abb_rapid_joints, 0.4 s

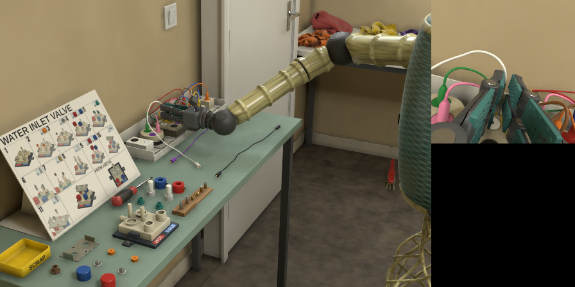R joints 78 37 72 83 -25 57 121, 1031 -224 97, 100 -7 0, -7 -100 0, 10. Torso joints 688. Base. Camera -23 1583 906, 39 -82 -41, -90 -43 0
MoveAbsJ [78.0,37.3,71.8,83.2,-25.5,57.3,121.3], vmax, fine, tool0;
g_MoveTo 9.9;
Set_torso [687.5];
Set_base [0.0,0.0,0.0];

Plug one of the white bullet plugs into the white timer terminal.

MoveAbsJ [78.0,37.2,71.8,83.2,-25.4,57.4,121.2], vmax, fine, tool0;
g_MoveTo 0.1;
